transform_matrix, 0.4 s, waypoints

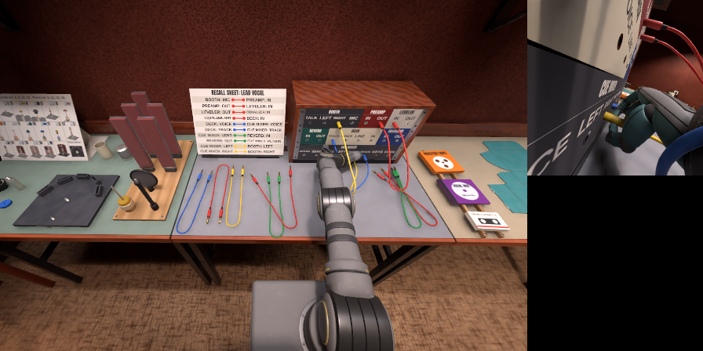R 705 -259 43, 51 -43 -74, -4 -88 48, 0, tips 11 28 91, 16 44 91, 5 38 51. Base. Head 0 49. Camera 19 158 710, 66 0 -75, 0 -100 0
matrix: 0.857 -0.041 0.514 0.705 0.215 -0.877 -0.429 -0.259 0.469 0.478 -0.743 0.043; gripper: 0.000; thumb: 0.011 0.028 0.091; index: 0.016 0.044 0.091; middle: 0.005 0.038 0.051
base: 0.000 0.000 0.000
head: -0.001 0.851

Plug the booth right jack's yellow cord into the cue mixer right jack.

matrix: 0.856 -0.041 0.515 0.706 0.215 -0.878 -0.428 -0.258 0.470 0.478 -0.742 0.044; gripper: 0.004; thumb: 0.011 0.025 0.090; index: 0.016 0.046 0.091
